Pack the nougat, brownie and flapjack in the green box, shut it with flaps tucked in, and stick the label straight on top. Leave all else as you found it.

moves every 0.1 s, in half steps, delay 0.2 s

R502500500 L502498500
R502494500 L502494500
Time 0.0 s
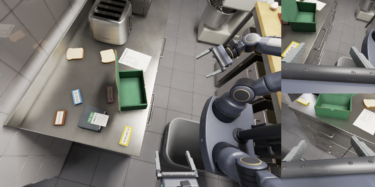C565 R596640352422559478468492594110e692571315 L543638247504553585600495499110e610569195

R502482500e500482500 L500482500e500482500
R500466502e498464502 L500464500e498464500
R500452502e500456500 L502452502e502456500
R502448500e503460495 L502450502e504458499
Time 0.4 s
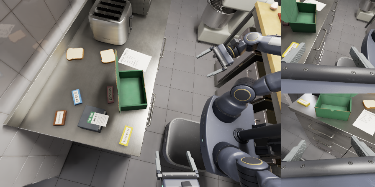C565 R596636352422559478468492594110e692568315 L543634247504553585600495499110e610566195

R502452500e501460496 L502452500e502458500
R502460500e500458500 L500458500e500458500
R500460500e500458502 L500458500e500458500
R500460500e498458502 L502462500e498460500
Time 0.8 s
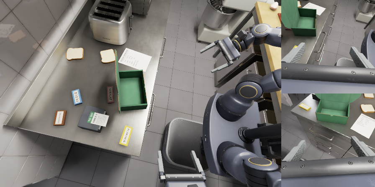C565 R596626352422559478468492594110e692559314 L543624247504553585600495499110e611556195

R502468502e497456507 L502470500e494460499
Re497472507 Le494476499
hold
hold
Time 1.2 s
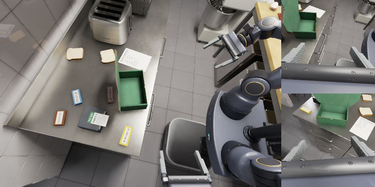C565 R596619353422559478468492594110e692551315 L543618247504553585600495499110e610549195

hold
L502496500
hold
B501505494
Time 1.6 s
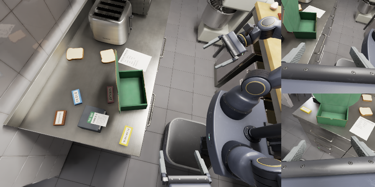C565 R596620352422559478468492594110e692551315 L543618247504553585600495499110e610549195

B502514485
R499498496 B504525473
B507535463
B509544453
